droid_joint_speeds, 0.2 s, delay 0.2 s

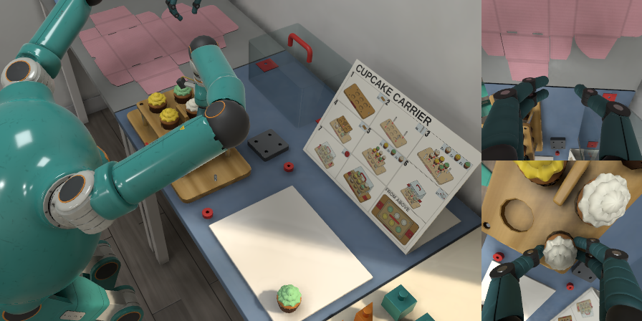R joints 140 50 -93 100 116 -81 37, 467 -30 127, 0 1 -100, 78 62 1, 41, tips 0 -33 145, 12 26 146, -12 25 146. L joints 132 67 -92 46 -74 104 7, 624 399 202, -1 0 -100, 100 0 -1, 39, tips 0 28 145, 12 -28 147, -12 -28 147. Torso joints 380. Base. Camera 27 -941 1044, 35 59 -73, 86 -52 -1

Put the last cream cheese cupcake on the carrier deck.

[0.00, 0.00, 0.00, 0.00, 0.00, 0.00, 0.00, 0.64, 0.000, -0.020, 0.000, 0.000, 0.020, 0.000, 0.000, 0.020, 0.001, 0.00, 0.00, 0.00, 0.01, 0.00, 0.00, 0.00, 0.69, 0.000, 0.000, 0.000, 0.000, 0.000, 0.000, 0.000, 0.000, 0.000, 0.000, 0.000, 0.000, 0.00]
